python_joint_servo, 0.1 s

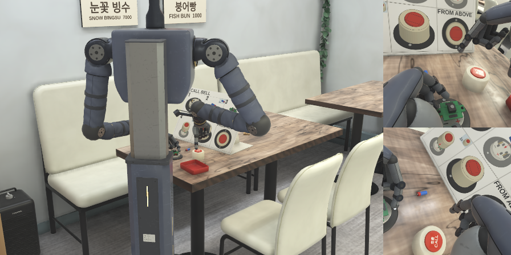R joints -3 35 -49 126 -12 -77 61, 345 -130 77, 0 0 -100, 100 -2 0, 71, tips 16 -12 123, 16 106 124, 6 44 75, -10 40 66, -21 39 60. L joints -2 12 -22 87 69 -61 -23, 352 -10 30, -44 -59 -68, -78 63 -4, 27, tips 15 -18 124, 15 -76 126, 6 -44 74, -10 -40 66, -21 -39 60. Torso joints 779. Base. Camera -1525 -337 713, 95 12 -28, 13 -99 -1
right.servo_j([-0.057, 0.606, -0.857, 2.199, -0.218, -1.338, 1.063])
right.gripper.move(0.071)
right.move_thumb(0.016, -0.012, 0.123)
right.move_index(0.016, 0.106, 0.124)
right.move_middle(0.006, 0.044, 0.075)
right.move_ring(-0.010, 0.040, 0.066)
right.move_little(-0.021, 0.039, 0.060)
left.servo_j([-0.031, 0.202, -0.386, 1.524, 1.203, -1.060, -0.399])
left.gripper.move(0.027)
left.move_thumb(0.015, -0.018, 0.124)
left.move_index(0.015, -0.076, 0.126)
left.move_middle(0.006, -0.044, 0.074)
left.move_ring(-0.010, -0.040, 0.066)
left.move_little(-0.021, -0.039, 0.060)
torso.move(0.779)
base.move(0.000, 0.000, 0.000)

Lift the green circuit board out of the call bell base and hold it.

right.move_thumb(0.015, -0.011, 0.123)
right.move_index(0.016, 0.105, 0.124)
right.move_middle(0.006, 0.043, 0.075)
right.move_ring(-0.010, 0.040, 0.065)
left.servo_j([-0.027, 0.207, -0.386, 1.524, 1.210, -1.069, -0.403])
left.gripper.move(0.023)
left.move_thumb(0.015, -0.022, 0.125)
left.move_index(0.015, -0.071, 0.126)
left.move_little(-0.021, -0.038, 0.059)
